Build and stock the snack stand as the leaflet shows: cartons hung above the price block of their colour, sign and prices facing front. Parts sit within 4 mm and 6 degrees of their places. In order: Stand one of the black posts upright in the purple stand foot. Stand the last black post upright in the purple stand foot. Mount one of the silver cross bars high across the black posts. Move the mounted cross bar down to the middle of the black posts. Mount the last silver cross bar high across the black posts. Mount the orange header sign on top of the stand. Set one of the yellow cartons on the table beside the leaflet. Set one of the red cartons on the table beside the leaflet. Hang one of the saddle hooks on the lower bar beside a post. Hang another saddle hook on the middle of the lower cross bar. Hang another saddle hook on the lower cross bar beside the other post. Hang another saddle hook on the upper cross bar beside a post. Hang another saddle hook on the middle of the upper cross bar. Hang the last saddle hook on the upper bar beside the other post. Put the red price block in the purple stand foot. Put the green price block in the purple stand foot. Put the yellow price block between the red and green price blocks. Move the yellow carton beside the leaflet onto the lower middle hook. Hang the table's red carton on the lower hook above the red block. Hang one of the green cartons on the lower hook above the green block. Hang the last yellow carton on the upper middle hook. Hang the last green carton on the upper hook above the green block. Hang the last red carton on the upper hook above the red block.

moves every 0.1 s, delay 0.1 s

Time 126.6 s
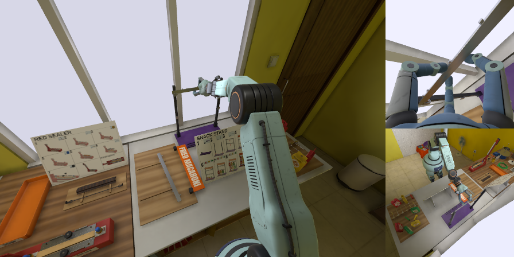C541 R510603464466539586519592466042t500487634i533521646m468516647e538549329

hold
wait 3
R500499500
R500497500
R500493500
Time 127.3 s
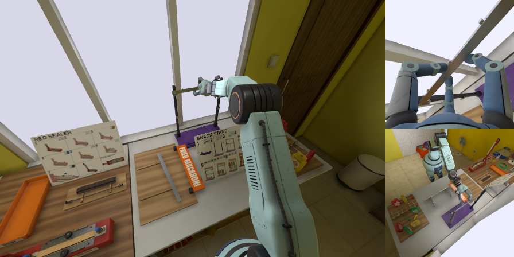C541 R510602465466539586519592466042t500487634i533521646m468516647e538549329

R500490500
R500489500
R500490500500499499500
R501492496
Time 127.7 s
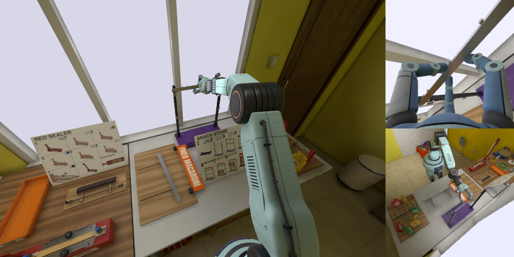C541 R510599465466539586519592466042t500487634i533521646m468516647e538548328

R503495492
R504498490
R504502490
R503508492
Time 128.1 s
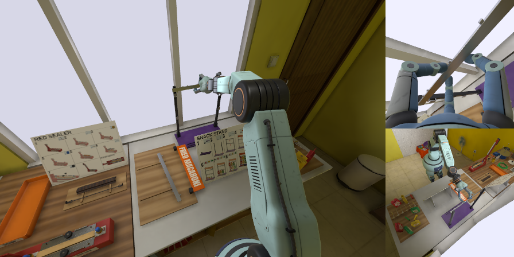C541 R512597461466539586520592466042t500487634i533521646m468516647e539545326

R502516495
R501522498501500500500
R501525499
R501527500501500500500
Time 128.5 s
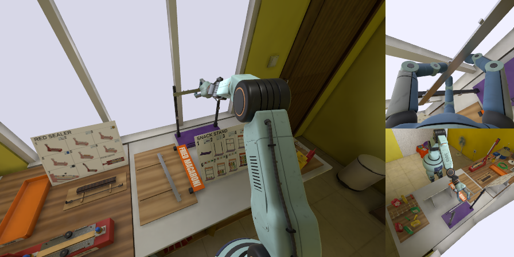C541 R512604459466538586520592467042t500487634i533521646m468516647e539545326

R501528500502500500500
R500529500
R500529500502500500500
R500529500
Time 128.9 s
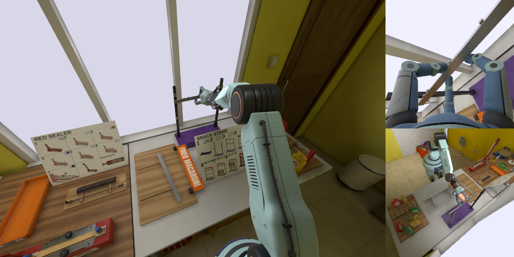C541 R513616459466537587520593469042t500487634i533521646m468516647e539550329

R501528500502500500500
R500528500
R501527500501500500500
R500523501501500500500
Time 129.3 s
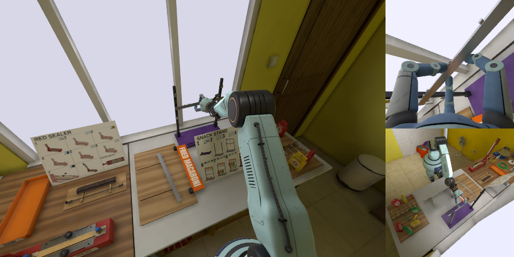C541 R513629460466535587520593471042t500487634i533521646m468516647e539556333

R499520502502500500500
R498516503
R499514503501500501500
R499510503
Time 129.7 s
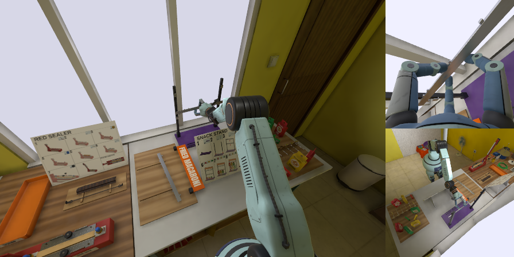C541 R512637461466533588520594473042t500487634i533521646m468516647e538562337

R500506502
R500502500
hold
R500500500
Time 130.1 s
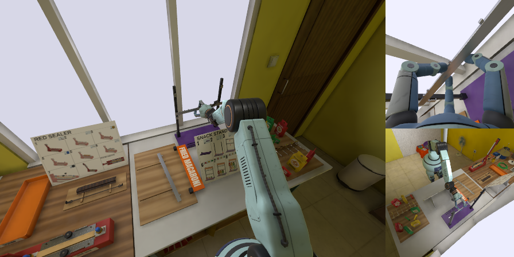C541 R512639461466532588519594473042t500487634i533521646m468516647e538565338

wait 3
R500501500501500500500
R499503502502500500500
R498504503502500500500
R498503504
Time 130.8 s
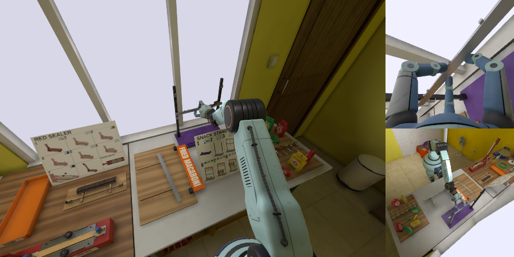C541 R512640462465531589519595474042t500487634i533521646m468516647e538566339

R498502505
R498503504
R499504502
R500504501
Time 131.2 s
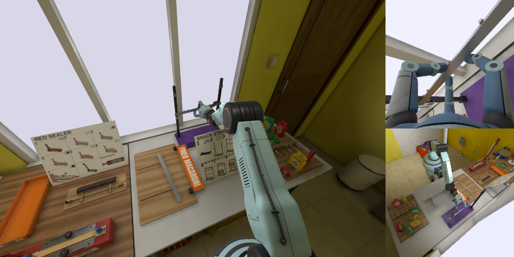C541 R511641463466530589519595475042t500487634i533521646m468516647e538568340

R500503500
hold
hold
hold
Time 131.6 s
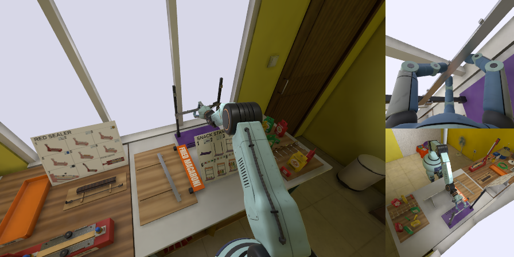C541 R511643464466530589519595475042t500487634i533521646m468516647e538569340

R500501500
R500503500499500500500
R500505500498500500500
R500506501497500499500
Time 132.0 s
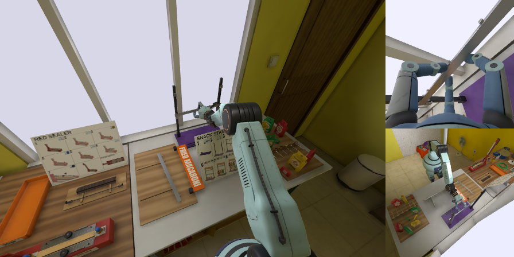C541 R511643464466531589519595474042t500487634i533521646m468516647e538570340

R500505501497500498500
R500505500497500498500
R500505499
R499504498
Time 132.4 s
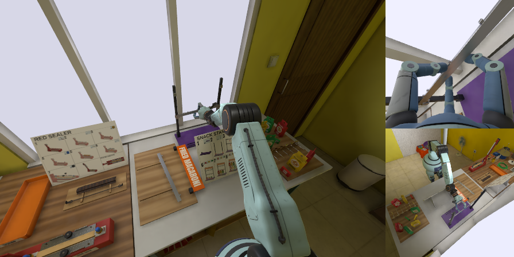C541 R511646464466536587521593470042t500487634i533521646m468516647e537570340

R498503497499500500500
R498502497
R499503499499500501500
R500503500499500502500
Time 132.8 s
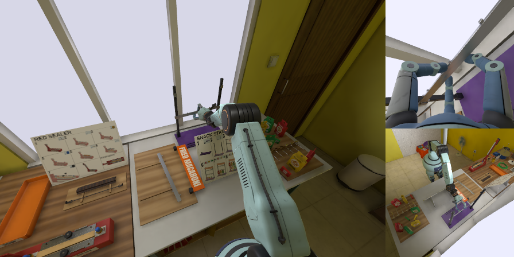C541 R511647463466537587521593469042t500487634i533521646m468516647e537570340

R502503501
R502501501500500501500
hold
hold
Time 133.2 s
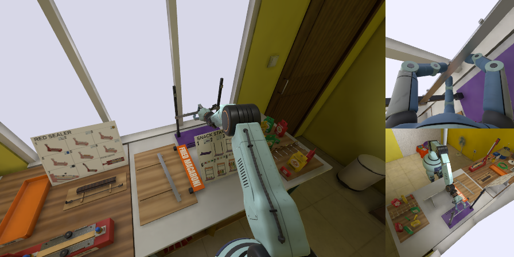C541 R511648463466536587519593469042t500487634i533521646m468516647e538572341

Rt500499500i510506501m491505501
Rt500500499
Rt500501500i510505501m490506501
Rt500501500i510505500m490506500
Ri509505499m490506500
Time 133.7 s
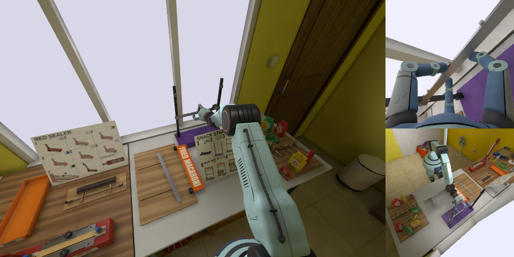C541 R511648463466536587519593469055t500487633i542526648m460521648e538571341

Rm491505499
Rm493504499
hold
hold
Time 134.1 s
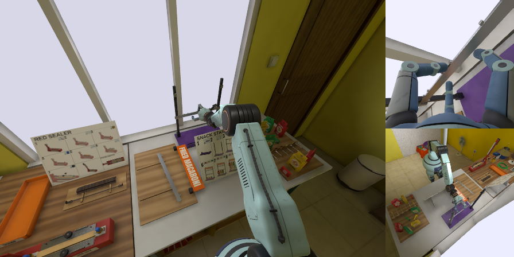C541 R511648463466536587519593469070t500487634i550531647m450527647e538571341

R500500499
R501499497
R502497493
R504494489
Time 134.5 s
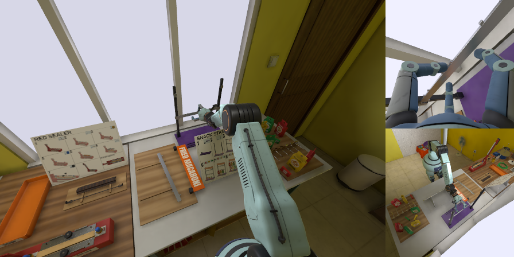C541 R511648462466536587519593469072t500487634i551531647m448528647e538571341

R506491486m500501500
R507487484i500499500
R508482482i501499500
R508477480m500501500
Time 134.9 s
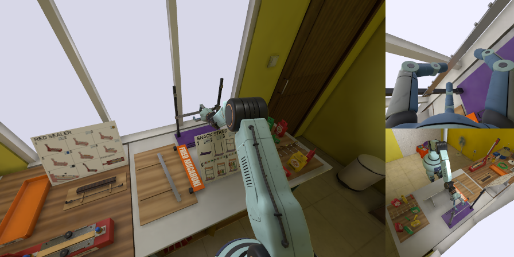C541 R514643456466536587519593469071t500487634i551530647m448529647e539564337

R507475479
R507474480
R505481485
R503489492
